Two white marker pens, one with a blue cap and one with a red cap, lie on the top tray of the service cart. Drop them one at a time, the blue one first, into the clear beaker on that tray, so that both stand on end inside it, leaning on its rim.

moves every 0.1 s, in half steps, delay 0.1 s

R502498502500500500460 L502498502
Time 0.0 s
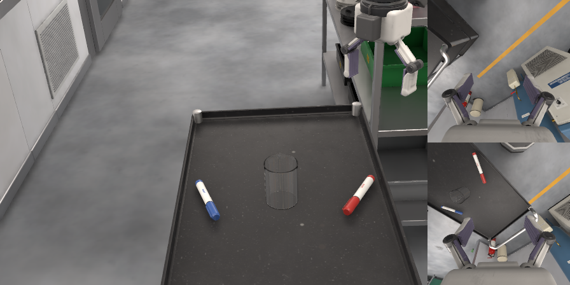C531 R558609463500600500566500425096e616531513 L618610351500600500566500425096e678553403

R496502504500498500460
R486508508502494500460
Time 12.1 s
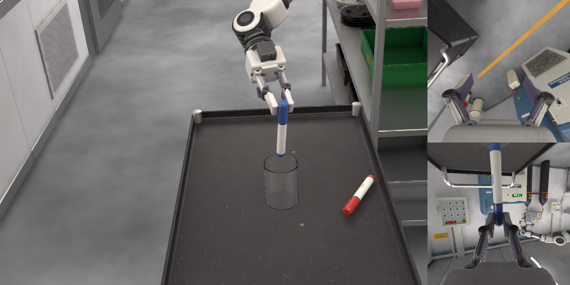C531 R522632497518536409598500519016e573576582 L618610351500600500566500425096e678553403

hold
hold
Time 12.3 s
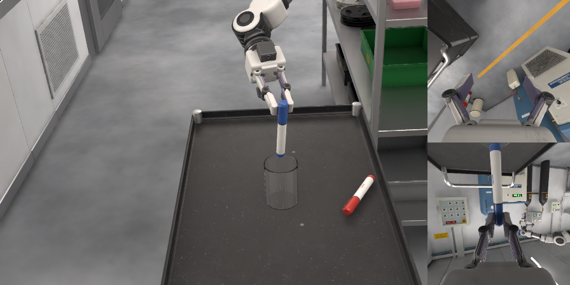C531 R522633497518536409598500519016e573576582 L618610351500600500566500425096e678553403

hold
R504506500
R504520500
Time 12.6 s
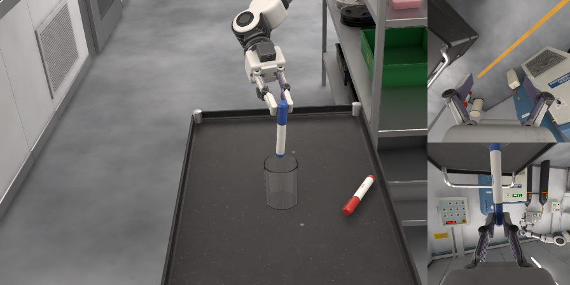C531 R521633497518536409598500519016e573576581 L618610351500600500566500425096e678553403

R504540498
R504554498
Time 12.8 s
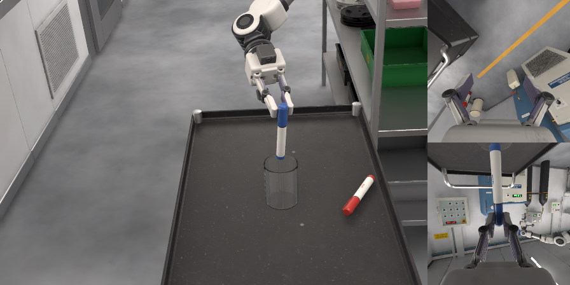C531 R522636497518536409598500519016e571577580 L618609351500600500566500425096e678553403

R504562498
R504560500
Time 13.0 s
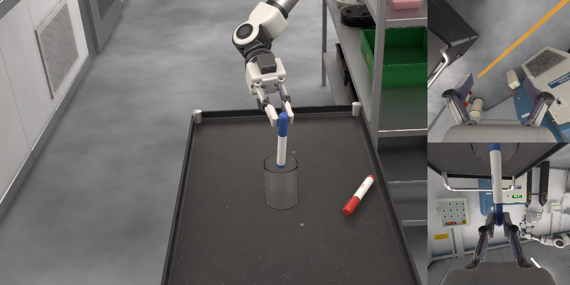C531 R522642496518536409598500520016e569580578 L618610351500600500566500425096e678553403

R504558502
R504554504
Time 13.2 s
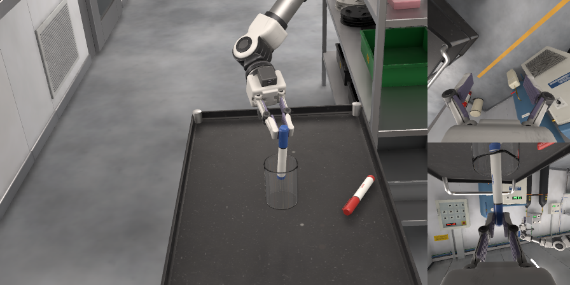C531 R522649496518536409598500520016e568582575 L618610351500600500566500425096e678553403

R504542504
R502532504
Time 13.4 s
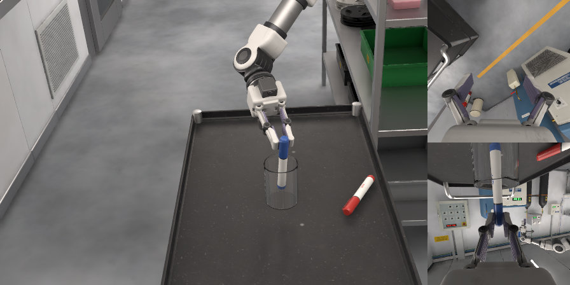C531 R522654497518536409598500519016e566584573 L618610351500600500566500425096e678553403

R502520504
R504512502
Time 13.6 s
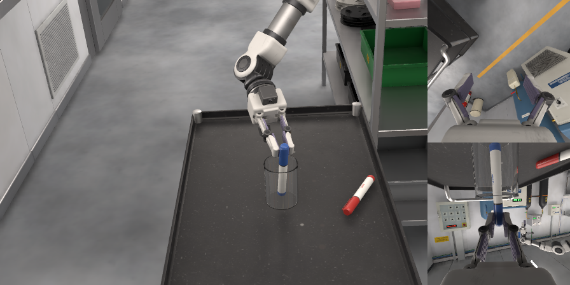C531 R521658497518536409598500519016e565586572 L618610351500600500566500425096e678553403

R504504502
hold
